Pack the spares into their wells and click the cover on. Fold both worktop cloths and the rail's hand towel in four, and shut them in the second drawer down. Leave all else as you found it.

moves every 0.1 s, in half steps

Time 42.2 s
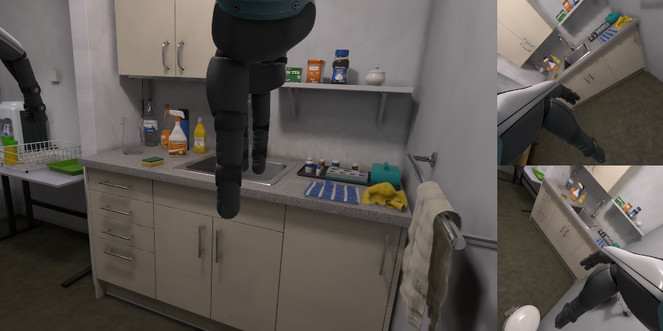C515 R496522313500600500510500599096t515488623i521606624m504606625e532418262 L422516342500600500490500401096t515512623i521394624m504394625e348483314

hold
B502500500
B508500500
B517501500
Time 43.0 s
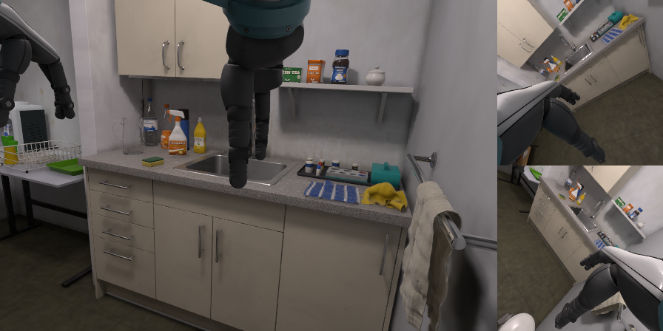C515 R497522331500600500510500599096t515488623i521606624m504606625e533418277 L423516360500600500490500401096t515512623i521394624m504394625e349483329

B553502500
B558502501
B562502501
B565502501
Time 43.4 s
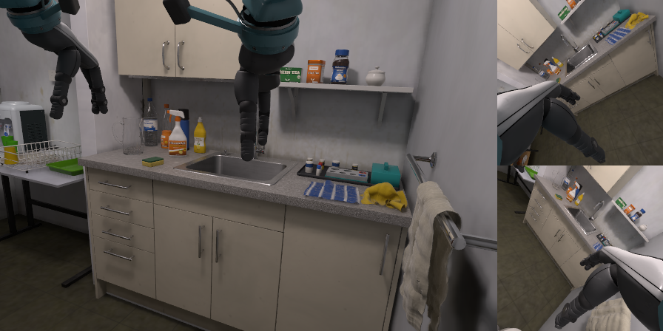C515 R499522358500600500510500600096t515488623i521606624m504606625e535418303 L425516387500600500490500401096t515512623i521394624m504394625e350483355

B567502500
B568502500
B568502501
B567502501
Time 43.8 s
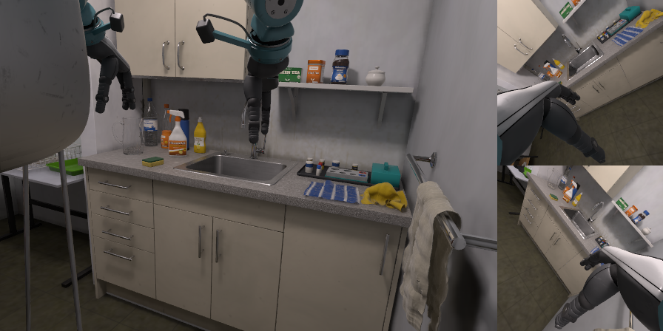C515 R501522389500600500510500600096t515488623i521606624m504606625e537418334 L427516417500600500490500400096t515512623i521394624m504394625e352483385

B565502501
B562502501
B558502500
B553501500
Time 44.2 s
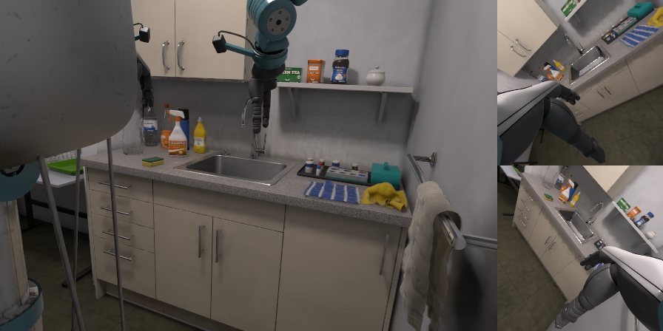C515 R503522413500600500509500600096t515488623i521606624m504606625e539418362 L429516442500600500490500400096t515512623i521394624m504394625e354483413

B547501501
B540501501
B533501500
B525501500
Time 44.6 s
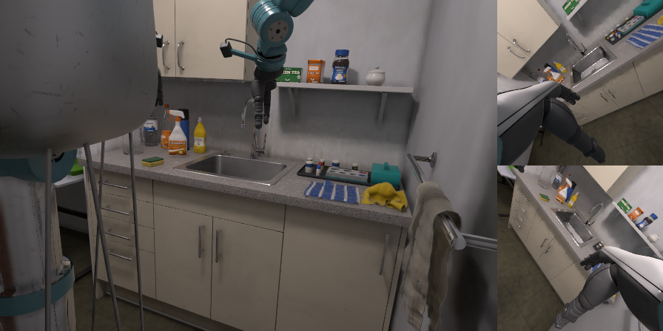C515 R504522433500600500509500600096t515488623i521606624m504606625e540418381 L430516462500600500490500400096t515512623i521394624m504394625e355483431

B517501500
B509500500
B504499501
B505496502
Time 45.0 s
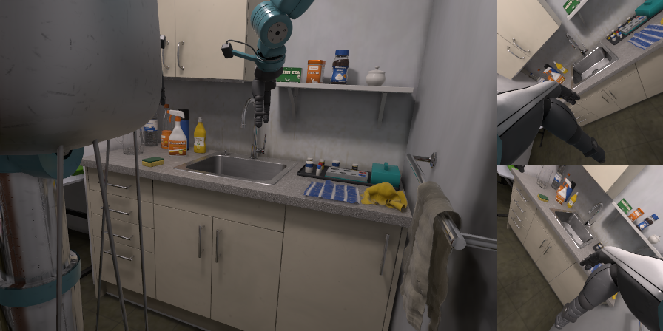C515 R504522437500600500509500600096t515488623i521606624m504606625e541418386 L430516465500600500491500400096t515512623i521394624m504394625e356483436

B511492505
B517488507
B523484510
B529480512
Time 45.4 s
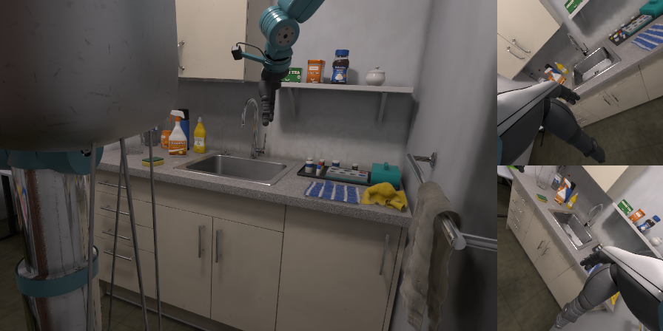C515 R509522447500600500507500600096t515488623i521606624m504606625e546418395 L434516473500600500493500400096t515512623i521394624m504394625e360483441

B534476514
B538473516
B542470518
B546467520
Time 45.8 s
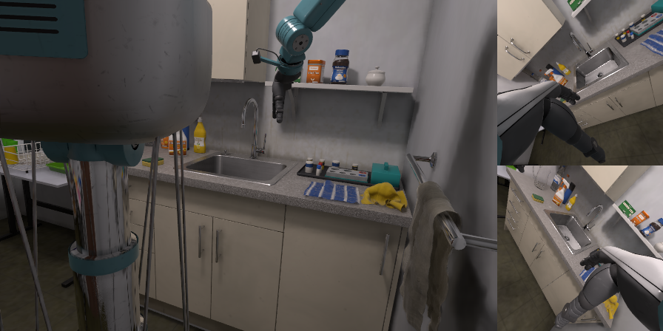C515 R519522468500600500501500600096t515488623i521606624m504606625e557418417 L442516491500600500498500400096t515512623i521394624m504394625e369483454

B550465521
B553464522
B554462523
B556461524
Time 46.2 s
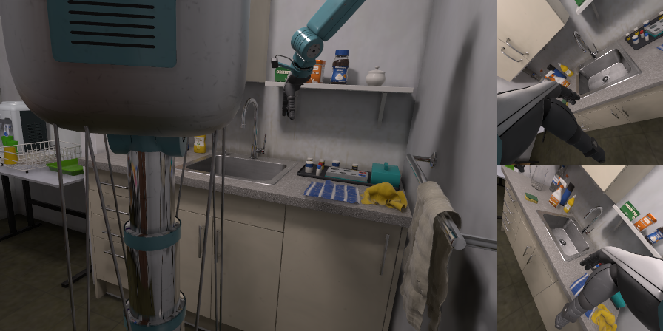C515 R530522498500600500494500600096t515488623i521606624m504606625e571418449 L452516515500600500505500400096t515512623i521394624m504394625e381483473

B557460524
B558460524
B557460525
B556461525
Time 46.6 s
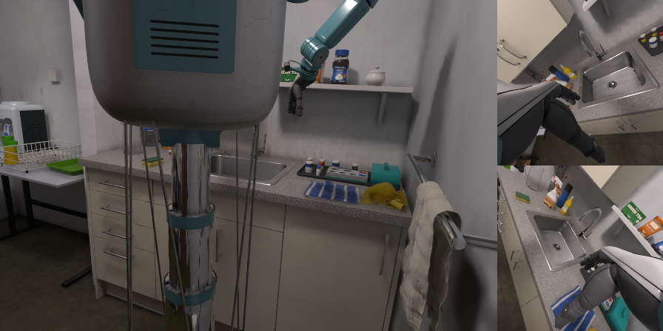C515 R539522531500600500487500599096t515488623i521606624m504606625e584418485 L460516543500600500513500401096t515512623i521394624m504394625e393483495

B555462524
B554463522
B551464521
B547466520
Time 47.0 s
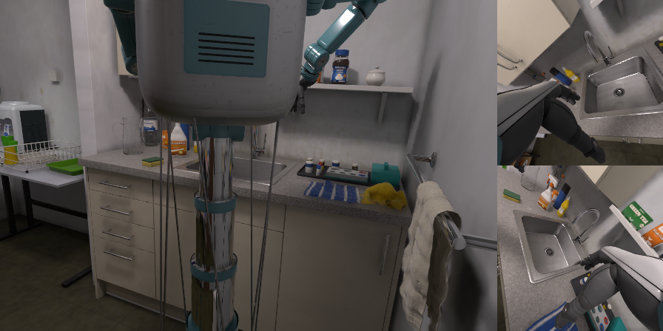C515 R545522558500600500481500598096t515488623i521606624m504606625e594418520 L466516565500600500519500402096t515512623i521394624m504394625e402483516

B543469519
B540472517
B535475515
B530479513
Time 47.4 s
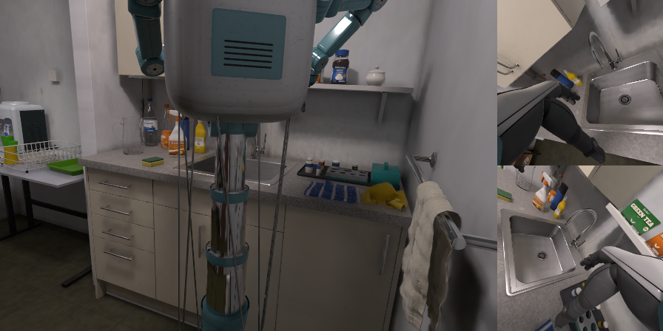C515 R549522585500600500475500597096t515488623i521606624m504606625e600418546 L469516586500600500525500403096t515512623i521394624m504394625e409483532

B525483511
B520486508
B514490506
B508494503
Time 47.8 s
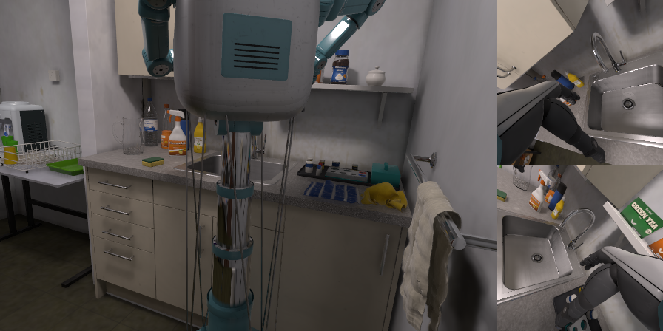C515 R550522595500600500473500596096t515488623i521606624m504606625e602418560 L470516595500600500527500404096t515512623i521394624m504394625e411483541

hold
hold
hold
hold
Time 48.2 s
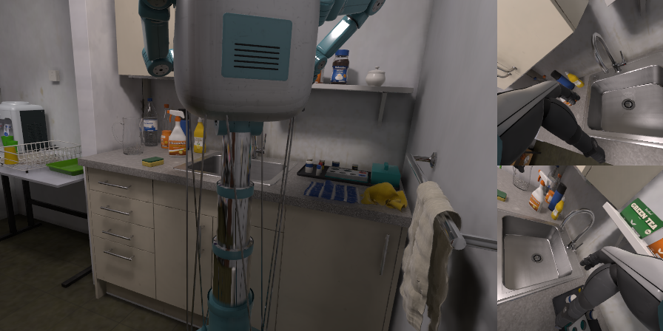C515 R550522595500600500473500596096t515488623i521606624m504606625e602418561 L470516595500600500527500404096t515512623i521394624m504394625e411483541

hold
hold
R500504500e509512492 L500504500
R500510498e523534480 L500510498e509526491
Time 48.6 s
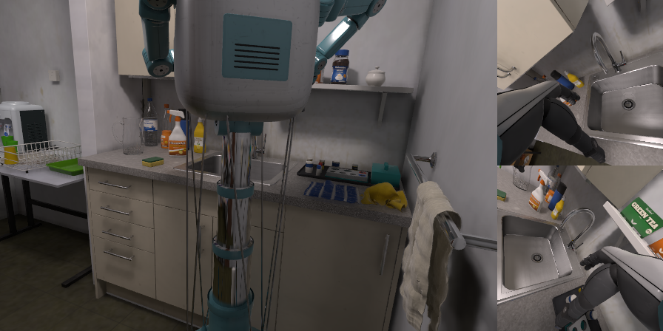C515 R550523595500600500473500596096t515488623i521606624m504606625e603419560 L470517595500600500527500404096t515512623i521394624m504394625e411484541

R500522500e532554471 L500522498e514546486
R500532500e529568469 L502532500e514556486
R500542500e528576471 L502542502e514560488
R500550500e526586472 L500550502e514564486
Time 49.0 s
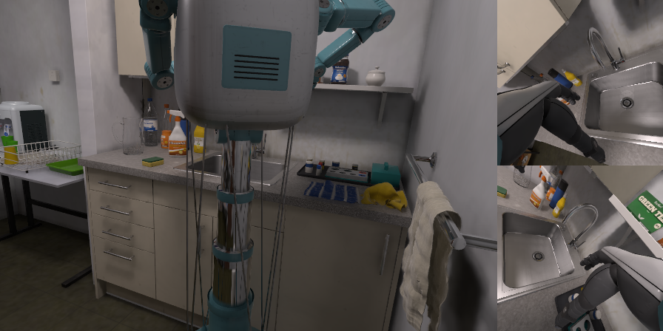C515 R550530595500600500473500596096t515488623i521606624m504606625e609433554 L471525595500600500527500404096t515512623i521394624m504394625e414495538

R500554500e522590474 L498554500e512566484
R500548500e517578477 L500548498e510560488
R500542500e511566482 L500542500e509554492
R500542500e510564484 L500540502e509552494
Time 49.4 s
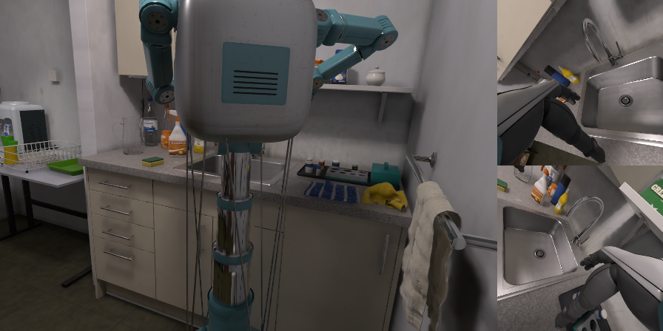C515 R550541595500600500473500596096t515488623i521606624m504606625e613449549 L470535595500600500527500404096t515512623i521394624m504394625e417508536

R500544500e509566482 L500544500e509554492
R500544500e509570482 L500544500e507554493
R498544500e507568483 L500544500e507552493
R498542500e510572476 L500542500e507550495
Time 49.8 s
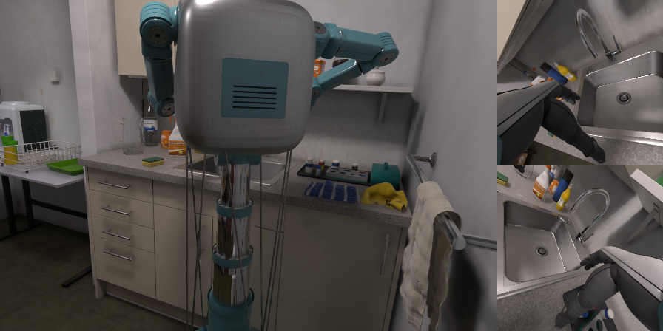C515 R550550595500600500473500596096t515488623i521606624m504606625e615464546 L470544595500600500527500404096t515512623i521394624m504394625e418519534

R500542500e510572474 L500542500e507550495
R500544500e502546498 L500544500e509552494
R500544500e503558491 L500544500e509552492
R500542502e503554493 L500544500e509552494
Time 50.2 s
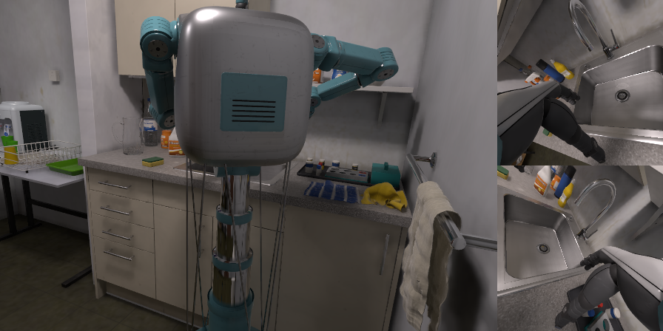C515 R550558595500600500473500596096t515488623i521606624m504606625e616477543 L470553595500600500527500404096t515512623i521394624m504394625e420530533

R498542500e498540502 L500542500e509550494
R500540500e496526513 L500538500e509550494
R500540500e497530509 L500540500e509550494
R500538500e499530506 L500540500e509550494
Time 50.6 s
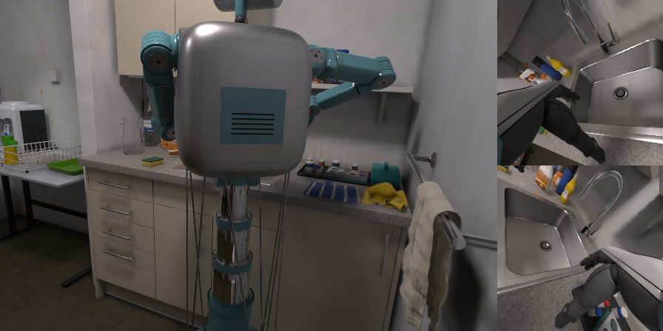C515 R550568595500600500473500596096t515488623i521606624m504606625e616485544 L470562595500600500527500404096t515512623i521394624m504394625e422541531

R500540500e499534504 L500540500e511552494
R500540500e499532506 L502540498e515554492
R500536500e497524509 L500536500e515552494
R500526500e497514509 L500526500e515544495
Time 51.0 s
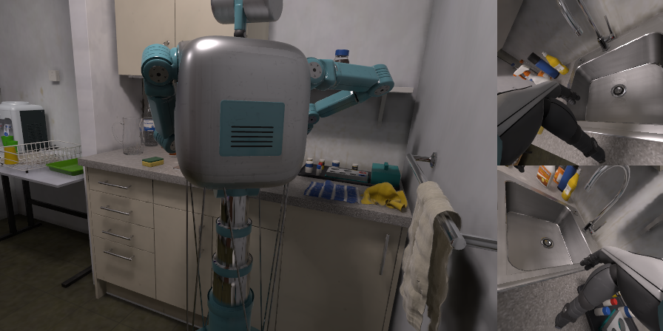C515 R550576595500600500473500596096t515488623i521606624m504606625e615491545 L470570595500600500527500404096t515512623i521394624m504394625e425552530

R500514500 L500514500e517530493
Le513514492
hold
hold
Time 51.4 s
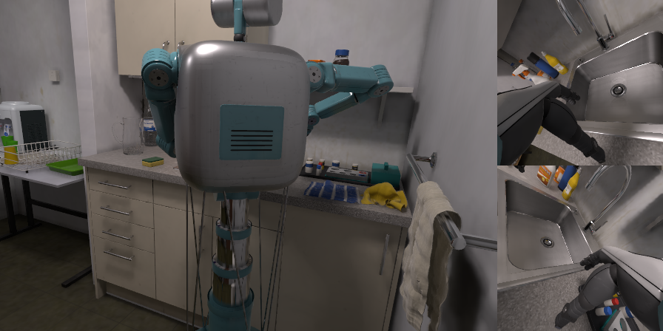C515 R550577595500600500473500596096t515488623i521606624m504606625e615492546 L470571595500600500527500404096t515512623i521394624m504394625e427556529

hold
R511500508500504500500t500501501i500499501m500498500
R525498514500510500500t500507501i500493501m500493500
R542496524500516500500t500511501i500488501m500488500
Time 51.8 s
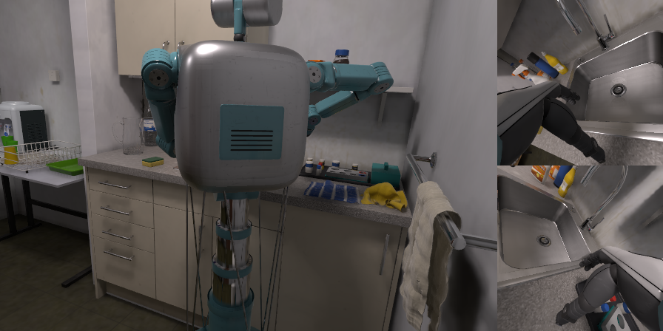C515 R552577597500600500476500597096t515491624i521602625m504604625e614489546 L470571595500600500527500404096t515512623i521394624m504394625e427556529

R556494533500520500500t500515501i500486500m500488500
R569494541500524500500t500513500i500488500m500488500
R575494549500528500500t500505500i500498500m500498500
R577496552500528498500t501522499i500487500m500491500
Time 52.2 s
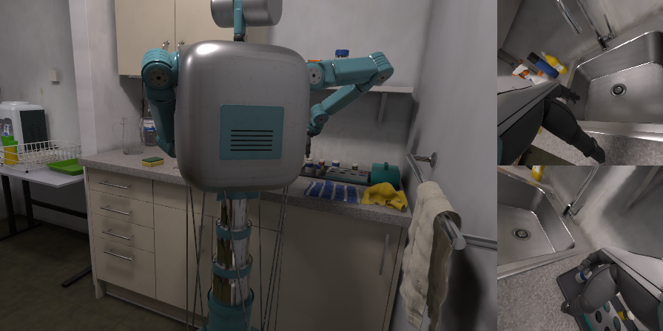C515 R568575606500600500496500600068t515506624i521588626m504590625e613480547 L470571595500600500527500404096t515512623i521394624m504394625e427556529

R577498552500526498500t500503500i500497500m500496500
R578500554500524500500t500513499i500492500m500495500
R576500555500522500500t499492500i500504500m500499500
R574502557500520500500
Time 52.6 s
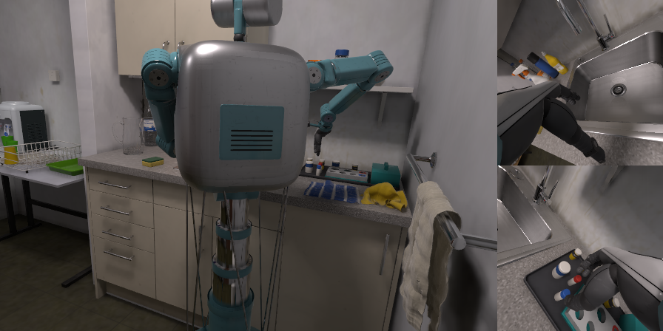C515 R583575616500600499511501599051t515516624i521581626m504585625e613479548 L470571595500600500527500404096t515512623i521394624m504394625e427556529

R572506559502520498500t500492500
R572508559502518498500m500501500e500532512
R571508562500516500500e497536519
R571508562500516500500e489522530
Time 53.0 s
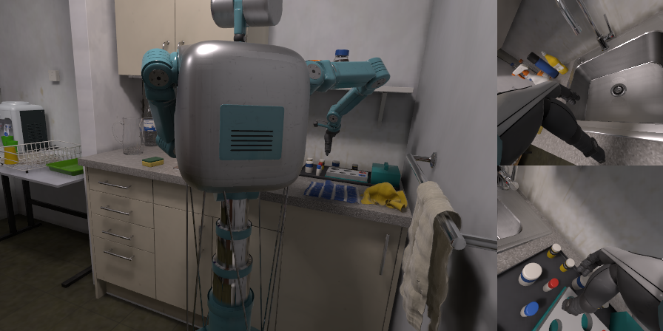C515 R600577631499600499526501597061t515509624i521585626m504586625e612485551 L470571595500600500527500404096t515512623i521394624m504394625e427556529

R568510558500516498500
R559510553502512498500
R550508547502510500500
R538506536502508500500
